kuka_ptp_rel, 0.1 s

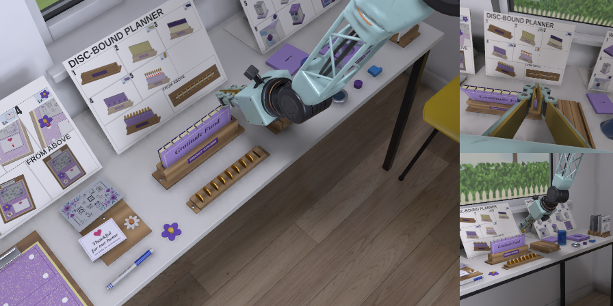R joints -8 59 98 15 -31 -8, 1102 101 167, 80 -3 -60, -3 -100 0, 4. Torso joints 242. Camera 374 698 1186, 46 -37 -80, -69 -72 -6

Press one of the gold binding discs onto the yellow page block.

PTP_REL {A1 0.05, A2 0.05, A3 -0.05, A4 -0.08, A5 0.02, A6 0.04}
GRIP(0.0)
